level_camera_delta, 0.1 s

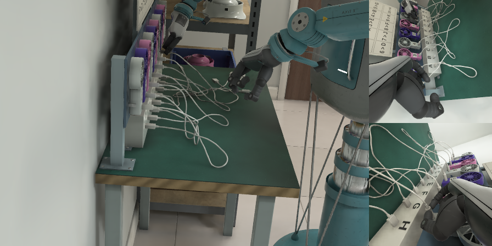R -37 470 1688, -47 88 2, -4 0 -100, 1, tips 18 35 106, 18 58 108, 6 45 62. L 146 404 1123, -43 87 -24, 48 -1 -88, 18, tips 17 -24 106, 17 -70 108, 7 -44 75. Base. Camera 605, 2 39 92, 100 -6 0

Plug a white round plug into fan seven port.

R499500500500500500504t500497500i500503500m500500500 L500500500500500500499t500500500i500500500m500500500 B500500500
